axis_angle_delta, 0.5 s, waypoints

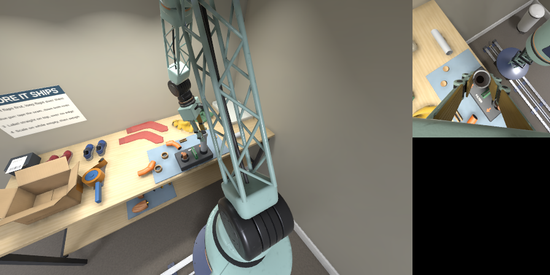R 505 -249 225, -30 -17 -94, -50 86 0, 44. Base. Camera 39 155 856, 51 -47 -73, -68 -73 0

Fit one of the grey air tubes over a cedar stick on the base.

position: 0.1 0.0 -2.6; rotation: 0.41 -0.85 -0.32 0.2; gripper: 3.4
